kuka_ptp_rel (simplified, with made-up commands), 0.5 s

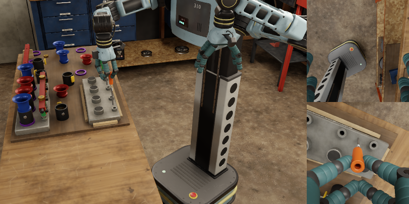R joints 75 24 -71 87 -105 102 152, 507 -84 1040, 0 0 -100, 6 100 0, 8, tips 19 -12 129, 19 12 129, -19 5 127, -19 -4 127. L joints 129 83 -99 118 -71 113 9, 355 353 1210, 0 0 -100, 87 -50 0, 112, tips 19 66 131, 19 -66 131, -19 -66 131, -19 66 131. Torso joints 776. Base. Camera 1156 972 1702, -55 -64 -54, -76 65 1

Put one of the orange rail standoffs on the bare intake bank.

R: PTP_REL {A1 -2.16, A2 0.18, A3 -1.28, A4 -0.39, A5 -1.51, A6 -2.48, A7 -0.50}
R: GRIP(0.0)
